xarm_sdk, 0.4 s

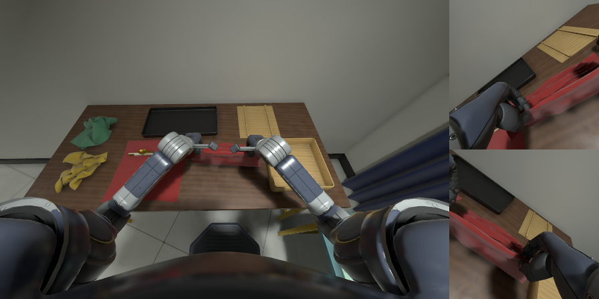R 435 -106 124, 1 6 -100, 100 0 1, 0, tips 16 42 122, 21 57 124, 4 57 124, -13 54 122, -27 57 110. L 445 110 123, 1 -6 -100, -100 1 -1, 0, tips 16 -43 122, 21 -57 124, 5 -58 124, -12 -55 121, -28 -57 109. Base. Head 0 57. Camera 103 0 674, 54 0 -84, 0 -100 0
right.set_servo_cartesian([435.1, -105.9, 123.7, 179.6, -3.5, 89.9])
right.set_gripper_position(0)
right.move_thumb(16.2, 42.2, 121.7)
right.move_index(21.2, 56.5, 124.1)
right.move_middle(4.2, 57.3, 124.2)
right.move_ring(-12.5, 53.8, 121.7)
right.move_little(-27.0, 56.6, 109.5)
left.set_servo_cartesian([445.0, 110.1, 123.4, -179.6, -3.3, -90.3])
left.set_gripper_position(0)
left.move_thumb(15.9, -42.9, 121.8)
left.move_index(21.3, -56.6, 124.4)
left.move_middle(4.5, -58.5, 124.1)
left.move_ring(-12.3, -54.8, 121.4)
left.move_little(-28.0, -57.0, 109.4)
base.move(0.0, 0.0, 0.0)
head.move(0.1, 57.2)

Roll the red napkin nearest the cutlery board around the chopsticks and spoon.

right.set_servo_cartesian([449.6, -105.7, 134.8, 179.5, -3.6, 89.9])
right.move_thumb(16.2, 43.8, 121.6)
right.move_index(21.0, 54.4, 123.4)
right.move_middle(4.1, 56.5, 124.1)
right.move_ring(-12.5, 54.4, 121.6)
right.move_little(-27.1, 56.5, 109.5)
left.set_servo_cartesian([459.5, 110.0, 134.4, -179.5, -3.4, -90.3])
left.move_thumb(16.0, -44.8, 121.0)
left.move_index(21.1, -53.9, 123.5)
left.move_middle(4.5, -59.1, 124.1)
left.move_ring(-12.4, -55.4, 121.4)
left.move_little(-27.9, -57.8, 109.4)
base.move(-0.1, -0.2, 0.0)
